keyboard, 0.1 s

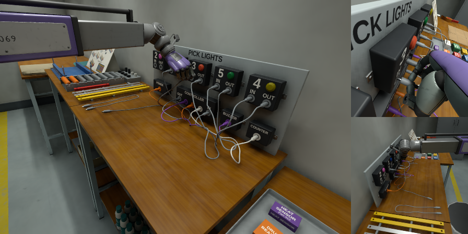R 65 215 772, 31 92 26, 64 0 -77, 0, tips 14 38 104, 19 57 104, 7 32 69, -8 28 63, -17 30 56. Base. Camera 390, 3 46 89, 100 -6 0

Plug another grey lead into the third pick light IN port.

> thumb 0 2 -2 index 0 -2 -2
